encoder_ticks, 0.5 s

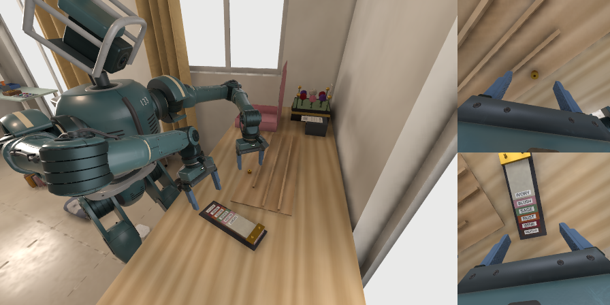R joints 104 2 -106 112 -99 77 -67, 354 54 83, 30 -1 -96, -4 -100 0, 100. L joints 69 75 -77 122 -99 86 8, 365 321 51, 1 0 -100, -62 -79 -1, 84. Torso joints 336. Base. Camera 699 -300 563, -49 68 -54, 82 57 -3
3228,2073,839,3319,918,2922,1289,100,2831,2907,1175,3438,924,3028,2141,84,336,0,0,2048

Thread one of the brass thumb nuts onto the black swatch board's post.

3183,2028,803,3270,874,2898,1302,100,2831,2905,1175,3438,924,3030,2144,84,336,0,0,2048
